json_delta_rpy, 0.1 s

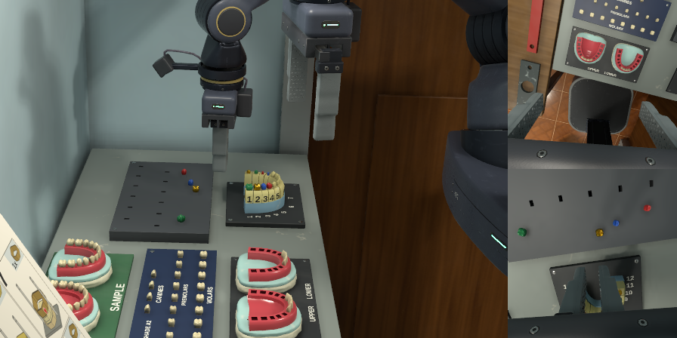R 494 -231 76, 0 0 -100, -24 -97 0, 14. L 451 96 275, 0 0 -100, 0 -100 0, 110. Base. Camera 686 934 580, -19 -90 -40, -98 19 4

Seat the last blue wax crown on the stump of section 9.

{"right": {"position": {"x": 11.6, "y": -12.5, "z": -6.1}, "rotation": {"roll": 0.0, "pitch": 0.1, "yaw": -3.1}}}
